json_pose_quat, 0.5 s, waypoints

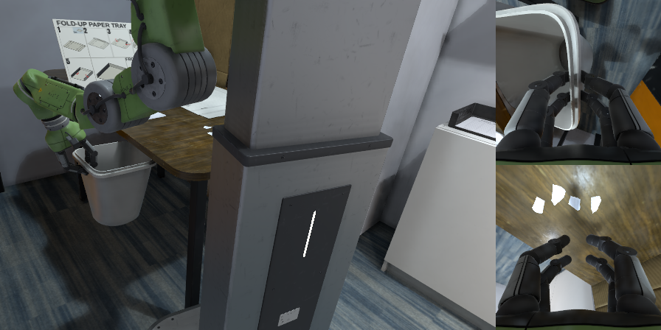R 468 -370 830, -6 -10 -99, 89 -45 -1, 23, tips 18 -20 147, 18 20 147, -18 20 147, -18 -20 147. L 451 298 693, 9 -33 -94, -25 91 -34, 0, tips 18 4 145, 18 -9 146, -18 -8 146, -18 5 146. Base. Camera -501 335 1182, 76 -47 -44, -47 -88 12
{"right": {"position": [0.468, -0.370, 0.830], "rotation": [0.028, 0.849, 0.525, -0.051], "gripper": 0.023, "thumb": [0.018, -0.020, 0.147], "index": [0.018, 0.020, 0.147], "middle": [-0.018, 0.020, 0.147], "ring": [-0.018, -0.020, 0.147]}, "left": {"position": [0.451, 0.298, 0.693], "rotation": [0.024, -0.132, 0.976, -0.171], "gripper": 0.000, "thumb": [0.018, 0.004, 0.145], "index": [0.018, -0.009, 0.146], "middle": [-0.018, -0.008, 0.146], "ring": [-0.018, 0.005, 0.146]}, "base": [0.000, 0.000, 0.000]}

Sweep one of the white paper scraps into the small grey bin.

{"right": {"position": [0.493, -0.344, 0.831], "rotation": [0.031, 0.864, 0.499, -0.052]}, "left": {"position": [0.451, 0.299, 0.695], "rotation": [0.024, -0.132, 0.976, -0.174], "thumb": [0.018, -0.026, 0.125], "index": [0.018, 0.033, 0.112], "middle": [-0.018, 0.037, 0.109], "ring": [-0.018, -0.034, 0.118]}}
